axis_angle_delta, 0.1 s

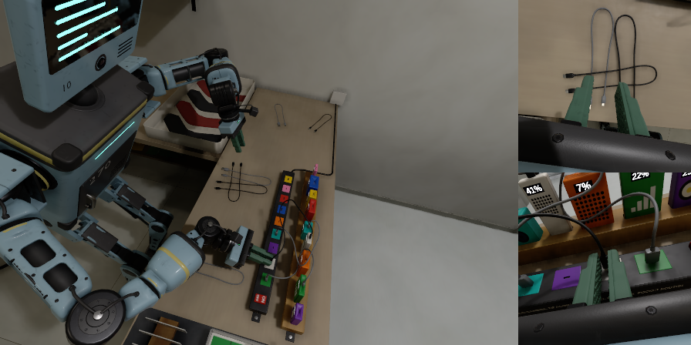R 658 -107 47, 95 -1 -32, -1 -100 1, 9. L 463 229 170, 31 -2 -95, -9 -100 -1, 26. Base. Camera 639 -422 767, -10 67 -73, 97 24 9

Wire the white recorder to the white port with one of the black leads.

right position: -0.1 0.0 -1.7; rotation: 0.01 1.00 0.05 4.8; gripper: 0.0
left position: 0.1 0.0 -0.1; rotation: 0.39 0.92 0.05 0.1
base: 0.0 0.0 0.0
